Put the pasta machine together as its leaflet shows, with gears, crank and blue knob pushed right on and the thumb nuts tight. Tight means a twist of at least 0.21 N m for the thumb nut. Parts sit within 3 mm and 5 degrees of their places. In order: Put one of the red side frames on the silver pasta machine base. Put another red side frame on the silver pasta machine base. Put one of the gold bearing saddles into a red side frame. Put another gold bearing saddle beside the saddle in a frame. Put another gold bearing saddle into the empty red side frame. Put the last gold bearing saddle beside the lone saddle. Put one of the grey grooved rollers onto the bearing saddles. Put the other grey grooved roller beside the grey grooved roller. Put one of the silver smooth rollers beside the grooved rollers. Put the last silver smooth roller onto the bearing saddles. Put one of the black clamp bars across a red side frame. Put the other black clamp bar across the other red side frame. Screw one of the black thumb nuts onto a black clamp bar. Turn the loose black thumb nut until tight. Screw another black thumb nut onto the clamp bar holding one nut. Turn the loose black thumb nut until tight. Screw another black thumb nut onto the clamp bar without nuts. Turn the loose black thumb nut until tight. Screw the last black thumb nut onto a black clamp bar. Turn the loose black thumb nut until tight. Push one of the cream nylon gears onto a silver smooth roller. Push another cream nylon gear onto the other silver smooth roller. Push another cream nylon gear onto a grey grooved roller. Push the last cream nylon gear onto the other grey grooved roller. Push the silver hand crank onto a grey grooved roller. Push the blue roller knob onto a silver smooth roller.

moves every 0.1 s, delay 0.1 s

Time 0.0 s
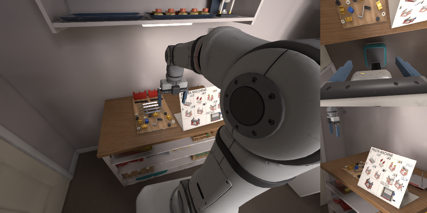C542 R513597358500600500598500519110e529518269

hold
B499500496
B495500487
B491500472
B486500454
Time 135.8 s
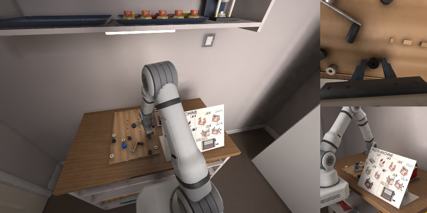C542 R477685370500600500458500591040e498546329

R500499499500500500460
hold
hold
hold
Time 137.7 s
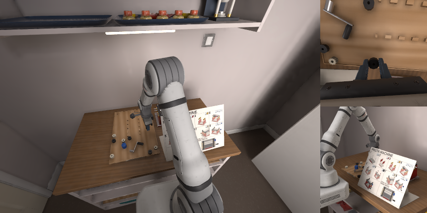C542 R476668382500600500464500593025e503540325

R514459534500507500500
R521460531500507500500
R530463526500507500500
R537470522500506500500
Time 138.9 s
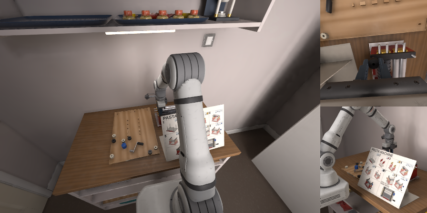C542 R499653399500600499479501598025e516538327

hold
R500502500500501500500
R500504500
R500505499
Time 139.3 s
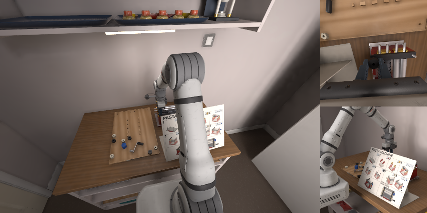C542 R499653398500600499480501598025e516538327

R500505500
R500504500
R500504500
R500505500
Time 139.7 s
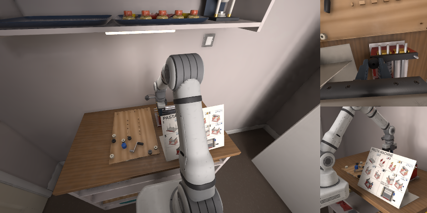C542 R499655398500600499480501598025e515539328

R500504499
R500503500
hold
hold
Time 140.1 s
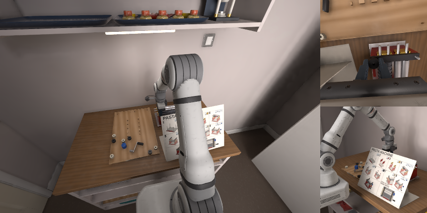C542 R499657399500600499480501598025e515540329

R500501499501523500500
R500501499501545500500
R500500499500557500500
R500500499500558500500
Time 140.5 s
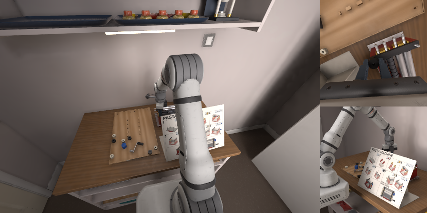C542 R499657399500600500528500596025e515539328

R500500499500559500500
R500500499500559500500
R500500498500558500500
R499500498500558500500
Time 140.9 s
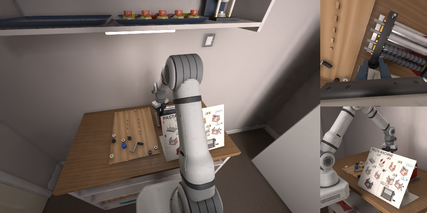C542 R499657399500600500584500554025e515539328

R499500498500559500500
R499500498500559500500
R499500498500558500500
R499500498500558500500
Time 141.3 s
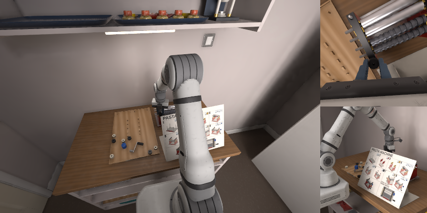C542 R499657399500600500594500467025e515539328

R498500498500559500500
R498500498500559500500
R498500498500558500500
R498500499500558500500
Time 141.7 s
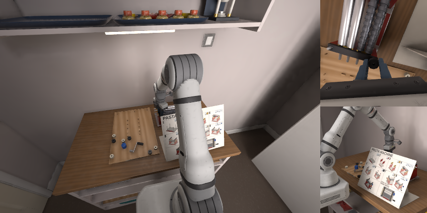C542 R499657399501600500550499413025e515540328

R498500499500559500500
R498500499501559500500
R498500499501558500500
R498500499501558500500
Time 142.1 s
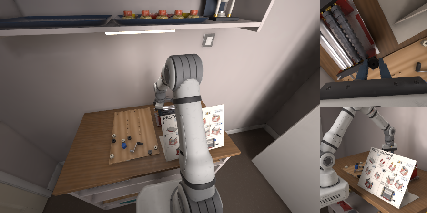C542 R499657398500600499462500407025e515540328

R498500499501559500500
R498500500501555500500
R498500500501536500500
R498500500501515500500
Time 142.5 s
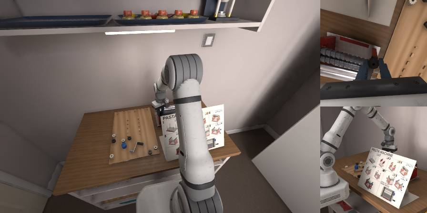C542 R499657398500600499413500451025e515540328

hold
hold
R500500500500500500500
hold
hold
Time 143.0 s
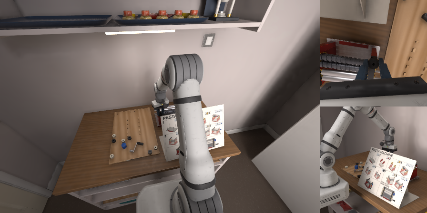C542 R499657398500600499410500456025e515540328

hold
R499500500500477500510
R499500500500454500508
R498500500500442500500
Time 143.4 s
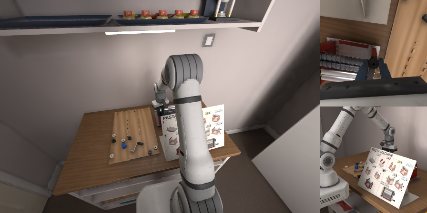C542 R499657398500600499415500447025e515540328

R499500500500441500500
R500499500500441500500
R501499500500440500500
R500500500500440500500
